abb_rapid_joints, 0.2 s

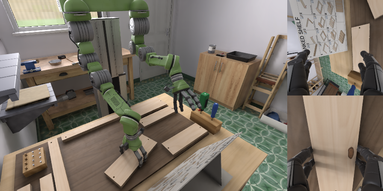R joints -1 13 45 23 30 -97 12, 579 -188 29, 0 0 -100, 95 32 0, 103, tips 18 -60 147, 18 59 147, -18 59 147, -18 -60 147. L joints -10 -22 97 27 20 -73 20, 651 97 257, 63 -11 -77, -75 14 -64, 126, tips 18 74 147, 18 -74 147, -18 -74 147, -18 74 147. Torso joints 800. Base. Camera 1021 -424 700, -70 49 -52, 57 82 -1
T_ROB_R: MoveAbsJ [-1.0,13.3,44.7,23.2,29.8,-97.4,12.0], vmax, fine, tool0;
T_ROB_R: g_MoveTo 103.4;
T_ROB_R: Set_thumb [18.4,-60.3,147.1];
T_ROB_R: Set_index [18.4,59.1,147.2];
T_ROB_R: Set_middle [-18.4,59.1,147.1];
T_ROB_R: Set_ring [-18.4,-60.4,146.9];
T_ROB_L: MoveAbsJ [-10.1,-21.6,96.7,27.3,20.2,-73.3,20.4], vmax, fine, tool0;
T_ROB_L: g_MoveTo 126.1;
T_ROB_L: Set_thumb [18.4,74.0,146.6];
T_ROB_L: Set_index [18.4,-74.0,146.6];
T_ROB_L: Set_middle [-18.4,-74.0,146.6];
T_ROB_L: Set_ring [-18.4,74.1,146.5];
Set_torso [799.6];
Set_base [0.0,0.0,0.0];

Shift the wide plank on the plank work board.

T_ROB_R: MoveAbsJ [-1.0,13.3,44.8,23.2,29.8,-97.5,12.0], vmax, fine, tool0;
T_ROB_R: g_MoveTo 87.4;
T_ROB_R: Set_thumb [18.4,-8.5,139.1];
T_ROB_R: Set_index [18.4,-14.2,125.7];
T_ROB_R: Set_middle [-18.4,-14.4,125.1];
T_ROB_R: Set_ring [-18.4,13.6,125.9];
T_ROB_L: Set_index [18.4,-74.1,146.5];
T_ROB_L: Set_middle [-18.4,-74.1,146.5];
Set_base [0.0,0.1,0.0];
